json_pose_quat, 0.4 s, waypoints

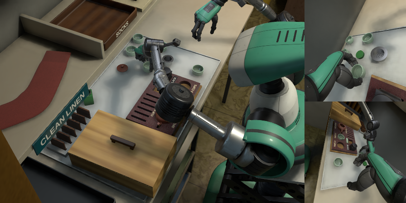R 413 -322 959, 0 1 -100, 58 82 0, 62, tips 15 8 125, 24 85 125, 6 85 125, -10 40 66, -21 39 60. L 613 -180 842, 1 -1 -100, -65 76 -1, 44, tips 15 -17 124, 24 -75 125, 6 -76 125, -10 -40 64, -21 -39 57. Base. Camera 202 840 1866, 24 -61 -76, -93 -36 0
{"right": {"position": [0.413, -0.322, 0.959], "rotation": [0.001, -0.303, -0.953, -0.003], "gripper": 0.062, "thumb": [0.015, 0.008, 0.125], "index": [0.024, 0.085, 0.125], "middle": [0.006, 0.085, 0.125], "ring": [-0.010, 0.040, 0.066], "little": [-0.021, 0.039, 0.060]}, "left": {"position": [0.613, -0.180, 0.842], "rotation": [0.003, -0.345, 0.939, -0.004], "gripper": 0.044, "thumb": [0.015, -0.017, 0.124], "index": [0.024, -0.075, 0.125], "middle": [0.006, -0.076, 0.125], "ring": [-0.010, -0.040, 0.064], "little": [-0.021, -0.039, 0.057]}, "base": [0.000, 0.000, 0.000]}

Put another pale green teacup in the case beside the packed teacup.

{"right": {"ring": [-0.010, 0.040, 0.065], "little": [-0.021, 0.039, 0.059]}, "left": {"position": [0.586, -0.171, 0.902], "gripper": 0.029, "thumb": [0.016, -0.031, 0.122], "index": [0.023, -0.066, 0.124], "middle": [0.006, -0.068, 0.123], "ring": [-0.010, -0.040, 0.059], "little": [-0.021, -0.040, 0.054]}}
